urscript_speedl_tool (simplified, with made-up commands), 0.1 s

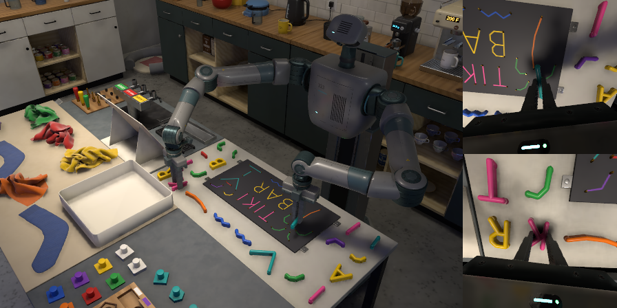R -257 1155 1432, -1 100 0, 59 1 -81, 34. L 237 1097 1142, 0 100 -1, 83 0 -56, 10. Base. Camera 1171, -1 57 82, 100 1 0

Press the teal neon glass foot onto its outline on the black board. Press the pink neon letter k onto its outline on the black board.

right: speedl(in_tool([0.000, -0.003, 0.002, 0.00, 0.00, 0.00]), a=5)
right: rq_move(216)
left: speedl(in_tool([0.201, -0.194, -0.001, 0.00, 0.01, -0.86]), a=5)
left: rq_move(255)
set_base([0.000, 0.000, 0.00])
